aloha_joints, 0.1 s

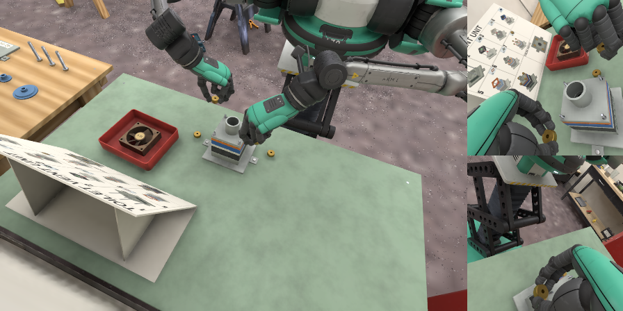R joints 85 79 -72 112 125 -91 -84, 370 -267 960, 2 0 -100, -47 88 -1, 13, tips 15 32 124, 24 61 125, 6 61 125, -10 42 56, -22 42 51. L joints 102 20 -91 98 81 -54 20, 469 -122 961, 0 0 -100, -47 88 -1, 13, tips 16 -33 125, 24 -60 125, 6 -62 126, -10 -42 56, -22 -42 51. Torso joints 223. Camera 878 -85 1421, -59 -13 -80, -30 95 7
[1.782, 0.349, -1.591, 1.714, 1.417, -0.940, 0.349, 0.14, 0.016, -0.033, 0.125, 0.024, -0.060, 0.125, 0.006, -0.062, 0.126, -0.010, -0.042, 0.056, -0.022, -0.042, 0.051, 1.483, 1.374, -1.262, 1.947, 2.190, -1.588, -1.469, 0.14, 0.015, 0.032, 0.124, 0.024, 0.061, 0.125, 0.006, 0.061, 0.125, -0.010, 0.042, 0.056, -0.022, 0.042, 0.051, 0.223]

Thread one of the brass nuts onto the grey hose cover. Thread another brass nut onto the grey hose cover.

[1.810, 0.246, -1.620, 1.691, 1.284, -0.981, 0.637, 0.00, 0.017, -0.052, 0.119, 0.022, -0.052, 0.122, 0.005, -0.051, 0.121, -0.010, -0.042, 0.056, -0.021, -0.041, 0.051, 1.486, 1.229, -1.259, 1.886, 2.164, -1.656, -1.516, 0.00, 0.017, 0.049, 0.118, 0.022, 0.052, 0.123, 0.006, 0.052, 0.122, -0.010, 0.042, 0.057, -0.021, 0.041, 0.051, 0.224]
